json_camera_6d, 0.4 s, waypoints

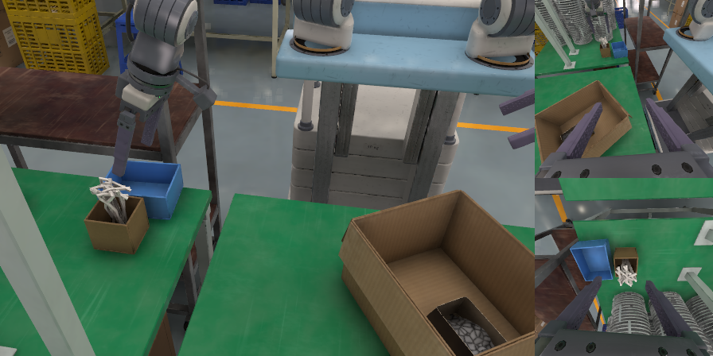R -215 -41 706, -36 68 64, -27 58 -77, 80. L 355 -80 631, -76 34 55, 26 -62 74, 80. Camera 612, 1 -78 -62
{"right": {"position": [-0.215, -0.041, 0.706], "rotation": [0.893, 0.449, 0.020, -0.271, 0.575, -0.771], "gripper": 0.080}, "left": {"position": [0.355, -0.080, 0.631], "rotation": [-0.597, -0.705, -0.383, 0.258, -0.620, 0.741], "gripper": 0.080}}

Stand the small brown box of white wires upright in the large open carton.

{"right": {"position": [-0.274, 0.062, 0.795], "rotation": [0.906, 0.405, 0.124, -0.169, 0.614, -0.771], "gripper": 0.080}, "left": {"position": [0.355, -0.080, 0.631], "rotation": [-0.597, -0.705, -0.383, 0.258, -0.621, 0.740], "gripper": 0.080}}
